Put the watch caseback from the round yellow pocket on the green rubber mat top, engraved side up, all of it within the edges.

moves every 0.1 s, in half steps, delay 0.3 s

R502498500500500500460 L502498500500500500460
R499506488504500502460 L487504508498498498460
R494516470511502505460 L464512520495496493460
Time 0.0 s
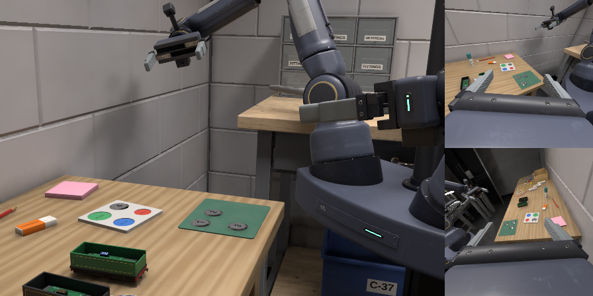C513 R473511508495527404404525512110e541456544 L534518384433522571573503568110e617454384

R488526451515504506460 L441518531493494489500
R484534435517504508460 L424524539490492487500
R481540428519506510466 L413528547490490487460
R481542428519506510500 L411530549490490487460
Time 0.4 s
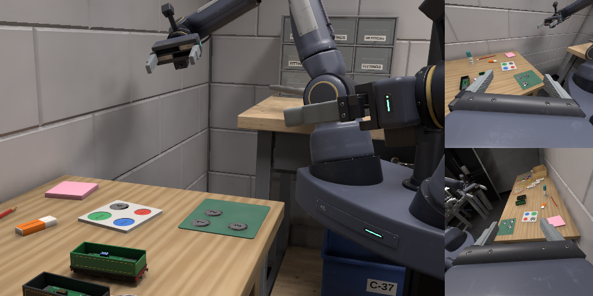C513 R472514504493532405404522515083e541456543 L529520387433526569572502570105e616454384

R481544428519506508500 L413532547490490487460
R479546428519506508500 L413534545490490487460
R481546430519504508500 L413534545490490487460
R482548432519504508500 L413536545488490487500
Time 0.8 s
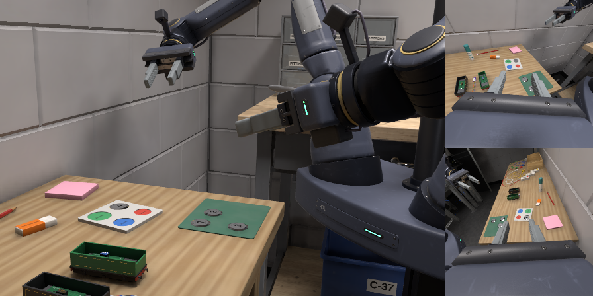C513 R467523488487544411403514520042e541455541 L510527397432538563568500574047e609455382

R480552434519506510500 L415540545488490487500
R478554436519506510500 L415544545490488487500
R480556438519506508500 L417546544490488485500
R481556442519506508500 L420548542490490487500
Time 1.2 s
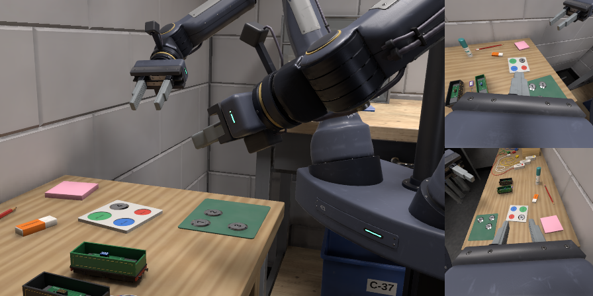C513 R462533473482555418403505525042e536457540 L490535407432549555562499578000e595458381

R481560444519506510500 L424554539490492487500
R479566446519504510500 L424562537490490487500
R481564456519504508500 L433562532488490487500
R484558464519506508500 L447562527488490487500
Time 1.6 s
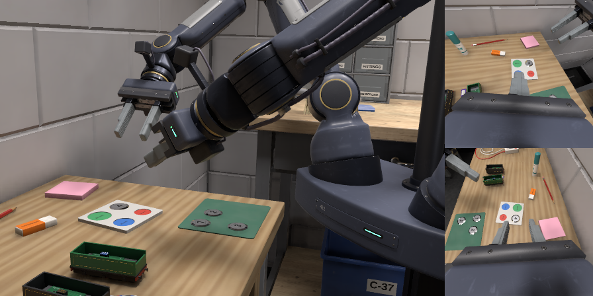C513 R457546459475565428404495529042e526460537 L472546417434559546556498583000e576463386

R489548475517506508500 L462554519491490489500
R492538485515504508500 L477544511493492491500
R495524491511502507500 L489528505495494493500
L496512500
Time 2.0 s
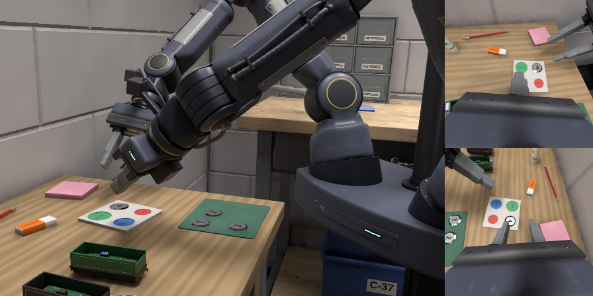C513 R453560450469573439406486530042e515465527 L459559424438569537551499586000e559470399

R502500500 L500500500498500500500
hold
L504498500
R502498500
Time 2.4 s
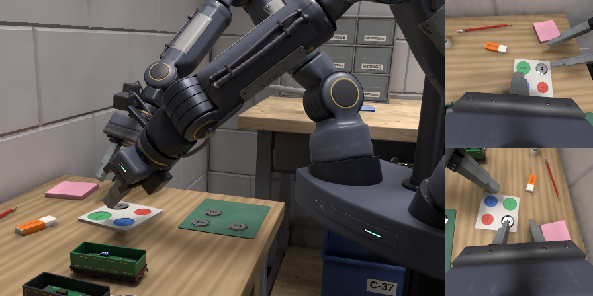C513 R451564449466575443407481531042e512466521 L456565425440573533548500588000e553473406

hold
hold
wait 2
R504498500
L504498500
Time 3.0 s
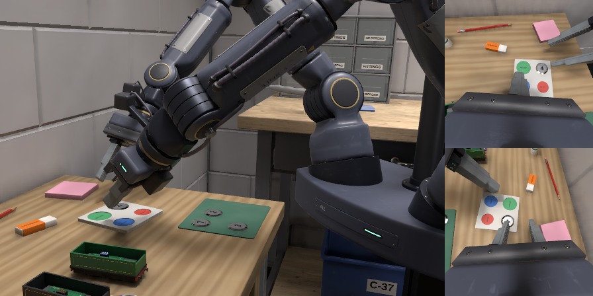C513 R451564449466575443407481531042e512466521 L456565425440573533548500588000e553473406

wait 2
L500500500
R499508494 L493514505
R497520488 L485528508
R497522490 L487530506
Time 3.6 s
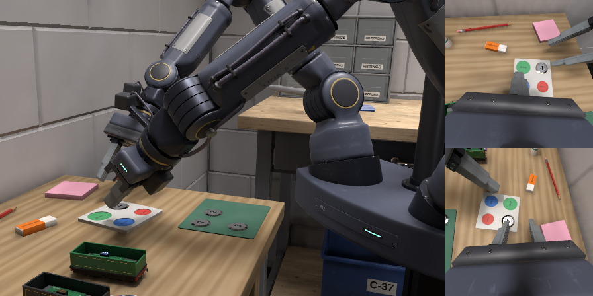C513 R452564449466575443407481531042e512466521 L456565425440573533548500588000e553473406

R500518496 L495524505
R504514500 L502520502
R504510502 L504516500
R504506503 L504512498
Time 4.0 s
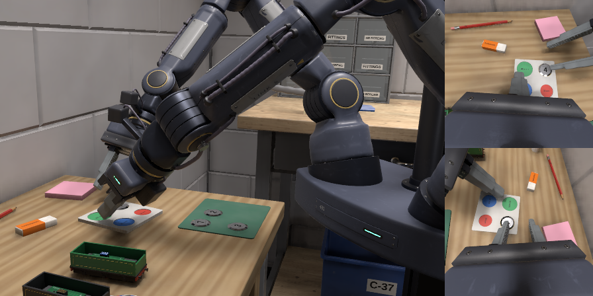C513 R451568447466575444407481531042e509468520 L453570426440573533548500588000e550477406

R503504508
hold
R503502506
hold
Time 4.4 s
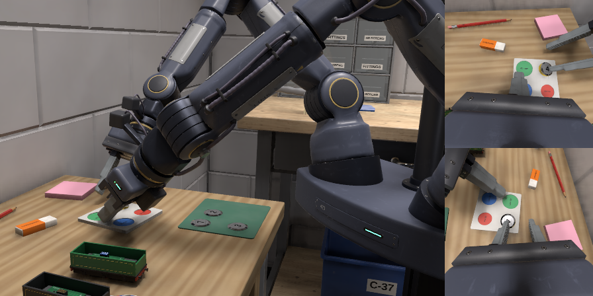C513 R451570447466575443407480531042e507470521 L453572427439572533548501588000e549478405

hold
R500502500
R499502494
R497502488
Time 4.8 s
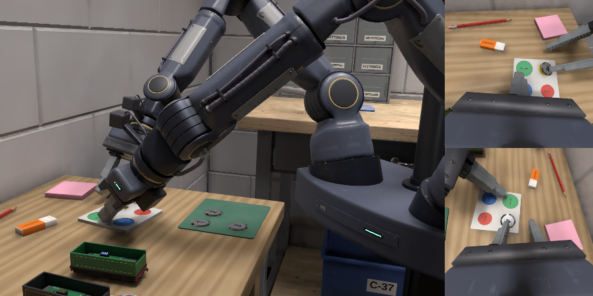C513 R451570447466575443407481531042e507470522 L453572427439572533548500588000e549478404

R496502484
R496502484
R496500484
R499494490
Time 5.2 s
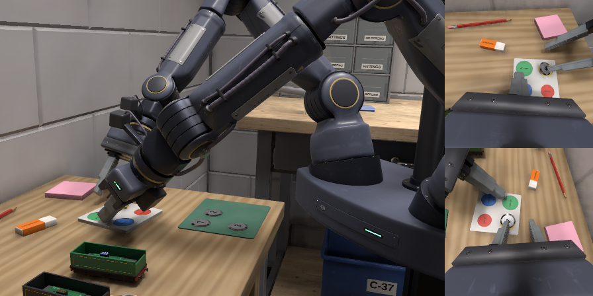C513 R451571446466575443407481531042e507470520 L453572427439572533548500588000e549479404

R503486494500502498500
R511486489497502490500
R520492479494500481500
R523500473493500477500
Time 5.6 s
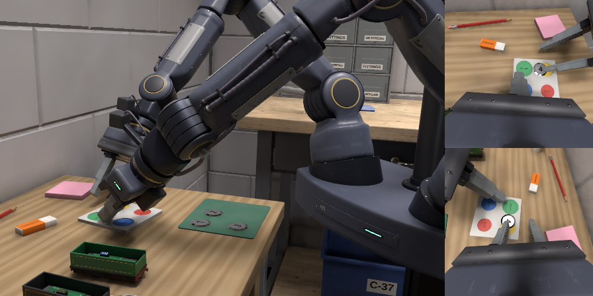C513 R450570444466575443407481531042e507470517 L453572427439572533548500588000e549479404

R523504475493500479500
R514504484494500487500
hold
R502498500
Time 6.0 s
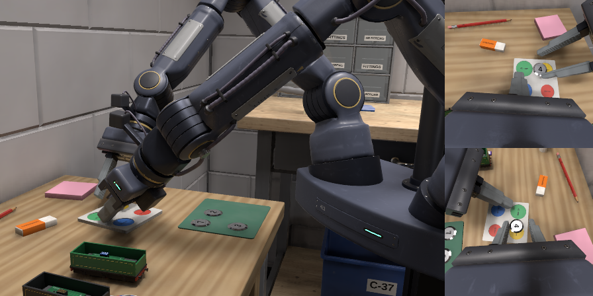C513 R454569439476577440405496532042e507469514 L453572426439572533548500588000e549479404

hold
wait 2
R500504500
R498508500
R498510500
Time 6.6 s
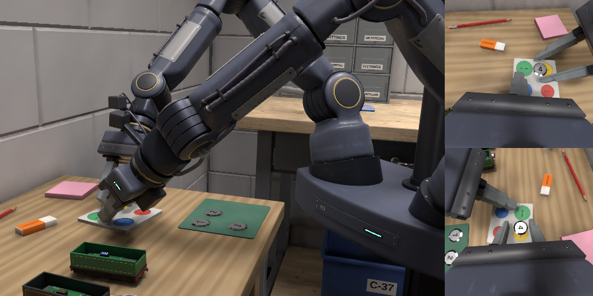C513 R455570438480576439405500532042e506470513 L453572426439572533548500588000e549478404

R500508500
hold
hold
R502500500502500500496
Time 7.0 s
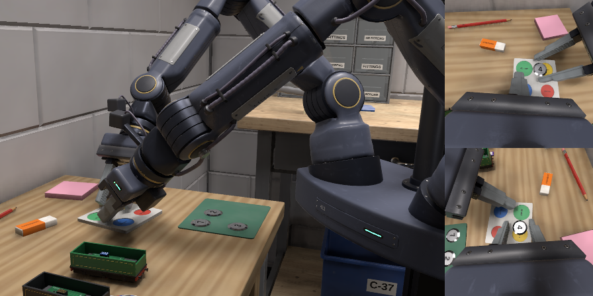C513 R454571438480576439405500532042e505471514 L453572426439572533548500588000e549478404

hold
R502500500500500500500
R500500500500500500496
hold
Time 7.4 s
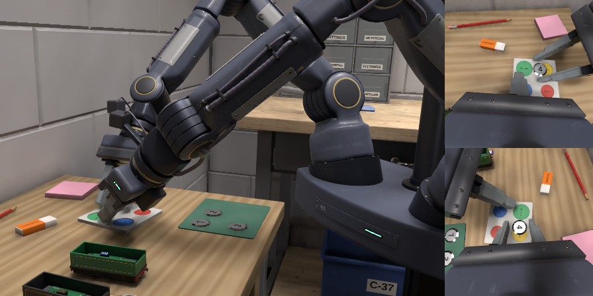C513 R454572438480577439405500532042e505471513 L453572426439572533548500588000e549478404

R502500498500500500496
hold
R502500500
hold
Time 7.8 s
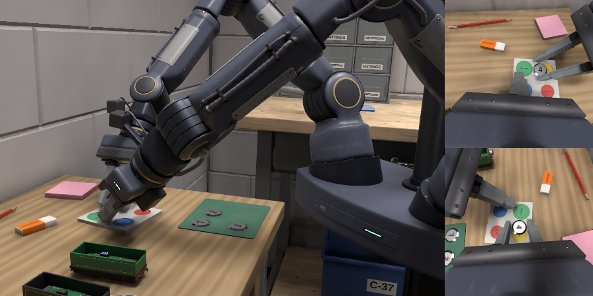C513 R454571438480577439405500532033e505471513 L453572426439572533548500588000e549479404

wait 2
R500492500 L504490498
R504482500 L507466495
R524470501500496500500 L522446485500498500500
R551466504502490502500 L543444469500494500500
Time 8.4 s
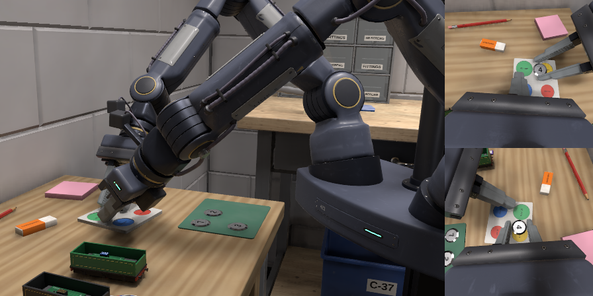C513 R454572438480577439405500532033e505471513 L453572426439572533548500588000e549479404

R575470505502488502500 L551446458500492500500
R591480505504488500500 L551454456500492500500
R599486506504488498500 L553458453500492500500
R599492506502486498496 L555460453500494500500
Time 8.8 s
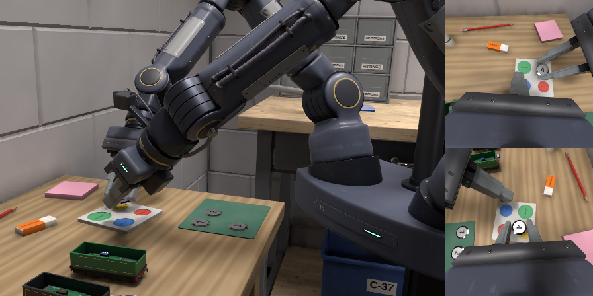C513 R459566438482577439404500528033e510467514 L458563423439573532546500589000e555471405

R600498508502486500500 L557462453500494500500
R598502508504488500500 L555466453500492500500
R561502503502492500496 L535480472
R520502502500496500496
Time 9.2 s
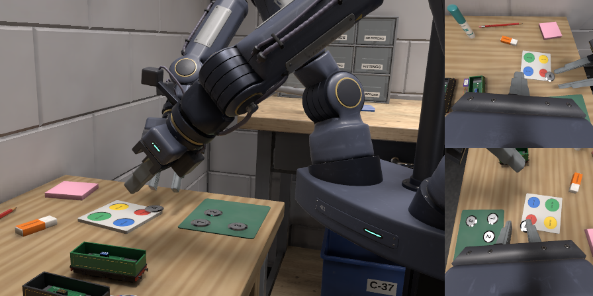C513 R479563439488578439402500519030e519460518 L469553413437572528541500591000e568462401

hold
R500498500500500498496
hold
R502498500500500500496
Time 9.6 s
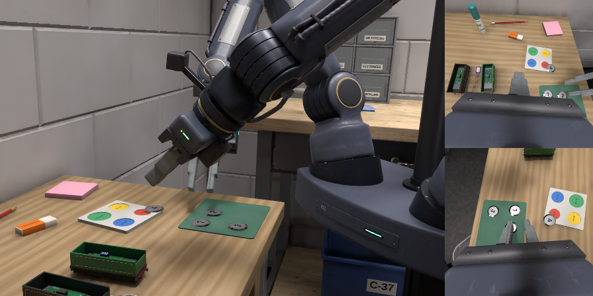C513 R493564440491579439401499513024e523458521 L476548406436572526538500593000e575458399

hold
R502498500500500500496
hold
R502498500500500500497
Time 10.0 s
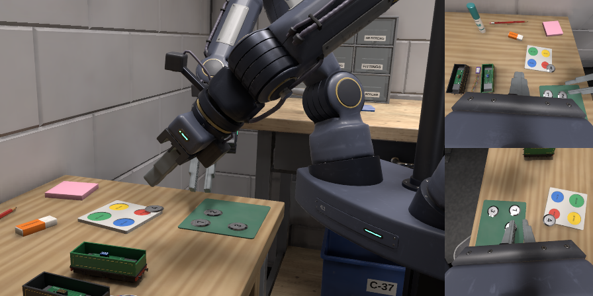C513 R492564440492579439401500513016e523458520 L476549406436572526538500593000e575458399

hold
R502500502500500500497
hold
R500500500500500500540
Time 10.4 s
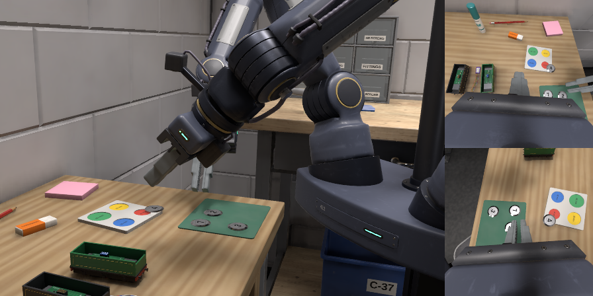C513 R492564440492579439401500513007e523458520 L476549406436572526538500593000e575458399

R473500497498504500540
R431500494498512500540
R408512493498518500540
R410530493498518502540
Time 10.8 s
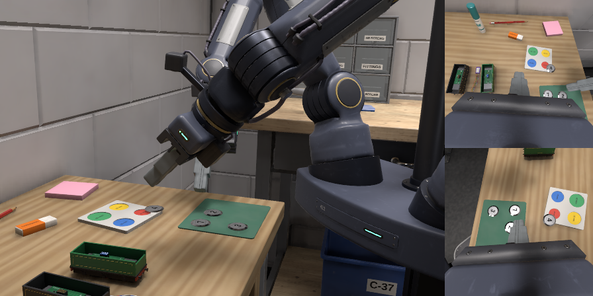C513 R492564440492579439401500513000e523458520 L476549406436572526538500593000e575458399

R439530497498514502529
R474514499
hold
hold
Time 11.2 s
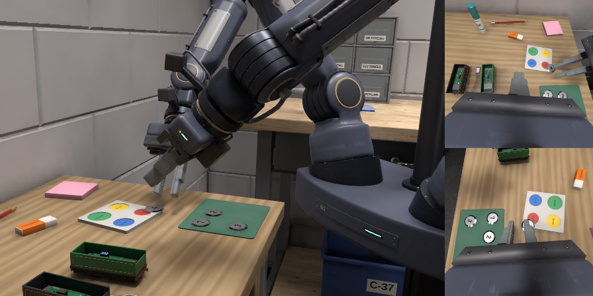C513 R475567439485578439403500524027e515463517 L476549406436572526538500593000e575458399

hold
R502500502
R502506500
R504512500
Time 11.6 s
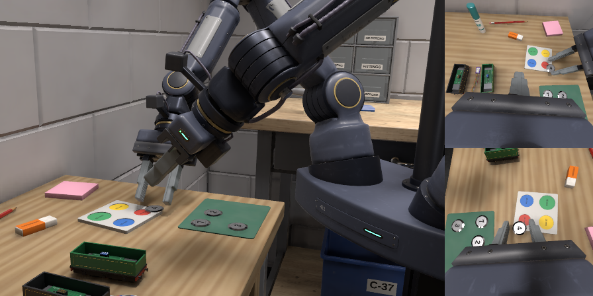C513 R472569439483578440404500527042e512465516 L476549406436572526538500593000e575458399

R502512500
R502508500
R502504500
hold
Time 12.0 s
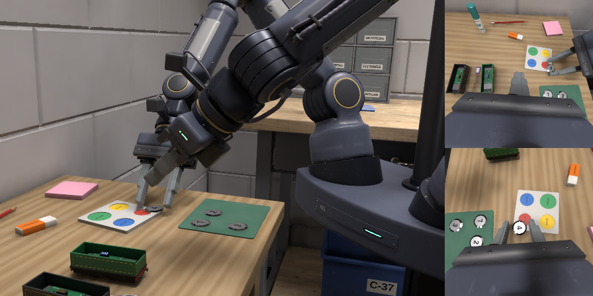C513 R472571439483578440404500527042e511466517 L476549406436572526538500593000e575458399

hold
R502500500500500500496
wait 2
R502500500500500500496
hold
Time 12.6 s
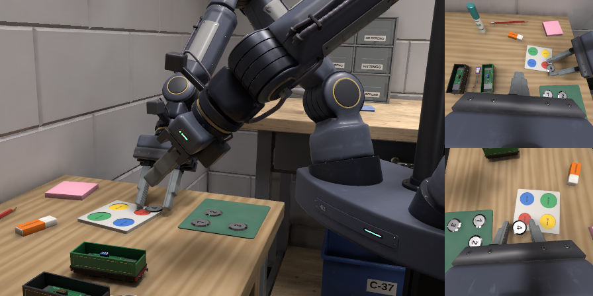C513 R472572439483578440404499527042e510467517 L476549406436572526538500593000e575458399

R502502500500500500496
hold
hold
hold
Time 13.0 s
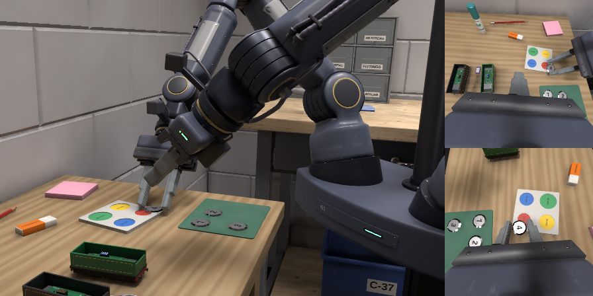C513 R472572439483578439404499527035e510467517 L476549406436572526538500593000e575458399

R502500502500500500496
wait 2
R502502500
R502496500
R502488500 L502498500
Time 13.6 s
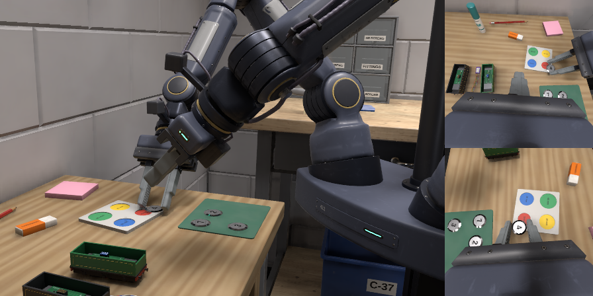C513 R472572439483577439404500527033e510467517 L476549406436572526538500593000e575458399

R514476500500498500500
R537464504502492500500
R565464506504488500500
R590474507504486500500
R606486509504484500500
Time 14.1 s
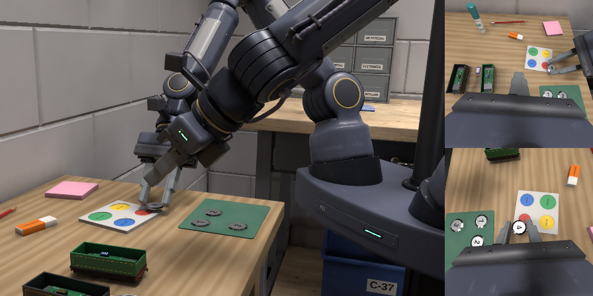C513 R473569439483578439404500526033e512465517 L476549406436572526538500593000e575458399

R612498509504484500500
R606510507504484500500
R592518509504484498500
R569522508502484498500
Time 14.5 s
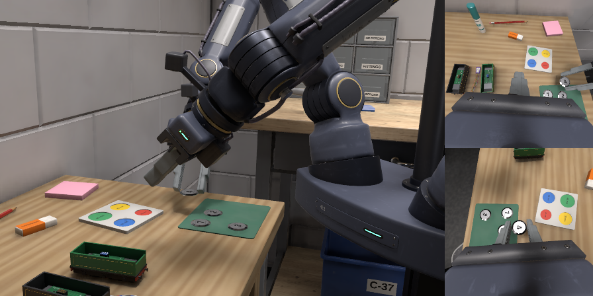C513 R490564440489579440401499517033e523458519 L476549406436572526538500593000e575458399

R547522504502486500500
R527518503502490500500
R512508501
hold
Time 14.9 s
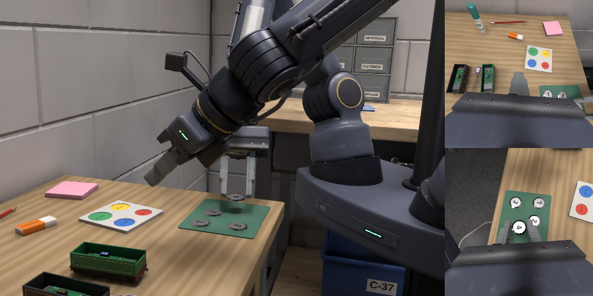C513 R510567442497581441400500505033e524457521 L476549406436572526538500593000e575458399

hold
hold
hold
R502508500
R502514500
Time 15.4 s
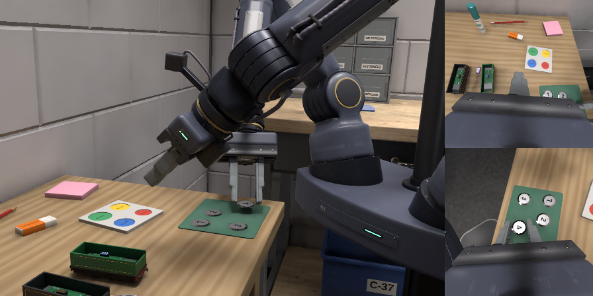C513 R513570442500581442400500500033e522458521 L476549406436572526538500593000e575458399

R502514502
R500510502
hold
R502500500
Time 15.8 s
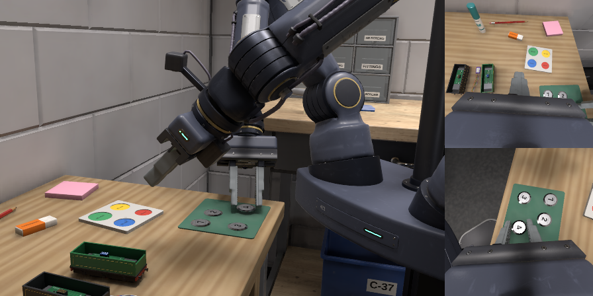C513 R513572442500581442400500501033e519460521 L476549406436572526538500593000e575458399

hold
hold
R502500500500500500510
R502500500500500500509
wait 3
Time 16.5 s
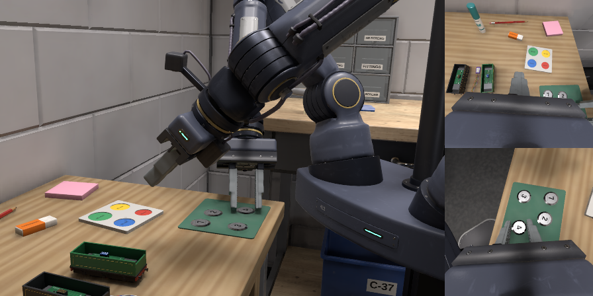C513 R513573442500581442400500500033e518461522 L476549406436572526538500593000e575458399

hold
R500492500498500502500
R500478498495500505500
R500454496491500507500
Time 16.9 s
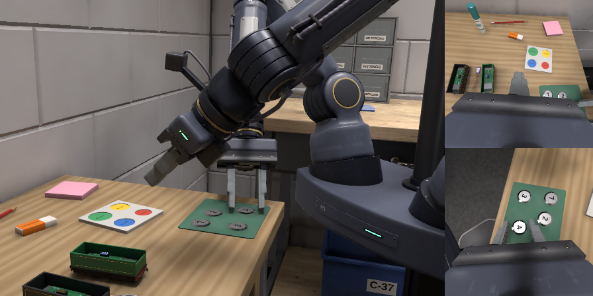C513 R514573442500581442400500500042e518461522 L476549406436572526538500593000e575458399

R495426493487500510500
R493414489487500510500
R492414487489500507500
R495438489493500505500
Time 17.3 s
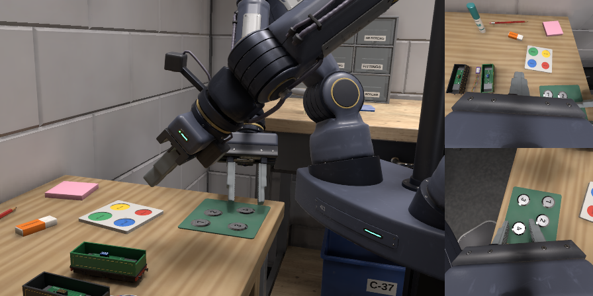C513 R513568442497579439400497500042e521460525 L476549406436572526538500593000e575458399

R497472494
hold
hold
hold
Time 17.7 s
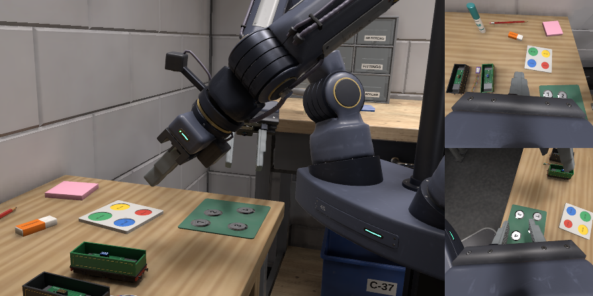C513 R511551439493574433400491501042e537453530 L476549406436572526538500593000e575458399

hold
hold
hold
hold
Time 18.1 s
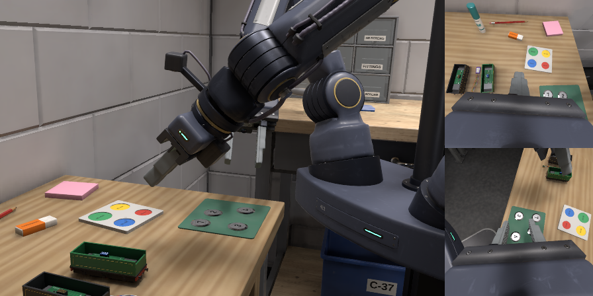C513 R511550439492573433400491501042e538453530 L476549406436572526538500593000e575458399

hold
hold
hold
hold
